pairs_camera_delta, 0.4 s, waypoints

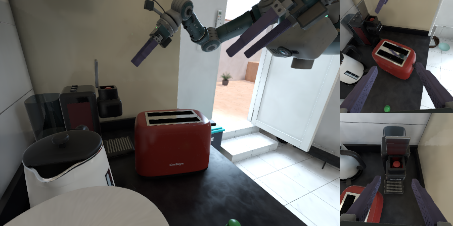R -114 -174 565, -67 74 7, -30 -36 88, 65. L 159 -135 367, -55 45 70, 71 -20 68, 80. Camera 383, 3 -93 -37

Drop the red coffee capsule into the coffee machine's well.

done
